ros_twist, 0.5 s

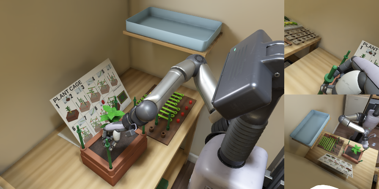R 424 55 1015, 0 46 -89, 100 6 3, 1, tips 13 29 104, 13 49 105, 6 37 61, -9 31 54. Base. Camera 87 392 1657, 39 -65 -65, -85 -52 1

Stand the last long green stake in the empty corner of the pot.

twist: {linear: {x: 0.001, y: 0.001, z: -0.066}, angular: {x: 0.00, y: 0.00, z: 0.00}}
gripper: {position: 0.000}
thumb: {thumb_x: 0.000, thumb_y: 0.000, thumb_z: 0.000}
index: {index_x: 0.000, index_y: 0.000, index_z: 0.000}
middle: {middle_x: 0.000, middle_y: 0.000, middle_z: 0.000}
ring: {ring_x: 0.000, ring_y: 0.000, ring_z: 0.000}
cmd_vel: {linear: {x: 0.000, y: 0.000}, angular: {z: 0.000}}
